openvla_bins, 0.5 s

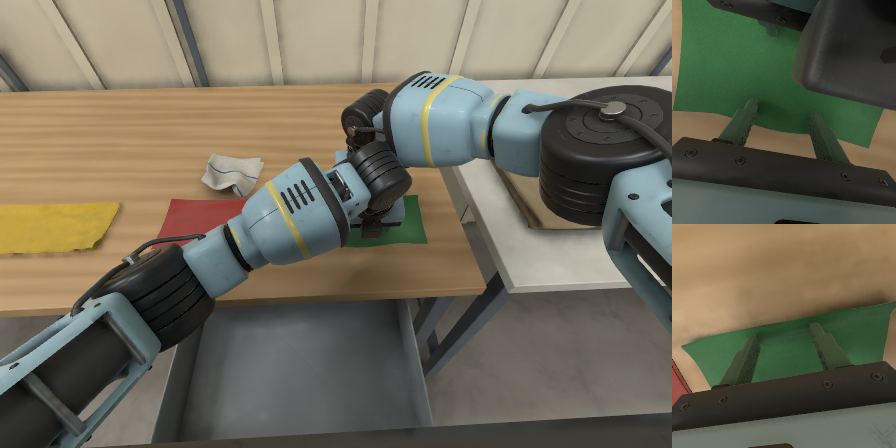R 56 -57 669, 1 55 83, 100 -5 2, 63. L 55 14 613, -2 38 92, 100 -4 4, 63. Base. Head -3 50. Camera 1324, 0 -64 -77

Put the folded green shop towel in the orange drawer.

128 131 132 128 128 128 147 128 131 132 128 128 128 145 128 128 128 128 128
